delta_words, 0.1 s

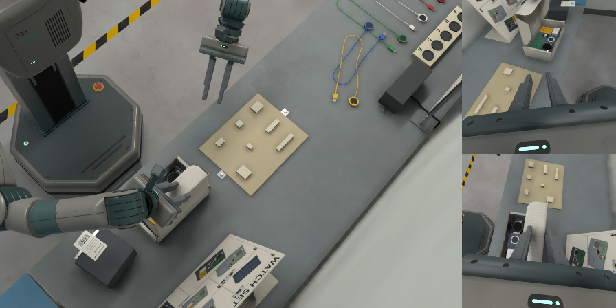R -33 1195 370, 40 82 40, 73 -2 -69, 32. L 49 1234 669, -19 67 -72, -97 0 26, 32. Base. Camera 1395, 8 93 37, 100 -8 0

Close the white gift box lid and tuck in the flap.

R left 17 down 18 away 16 tipnear 3 tipright 3 L right 0 B500500500
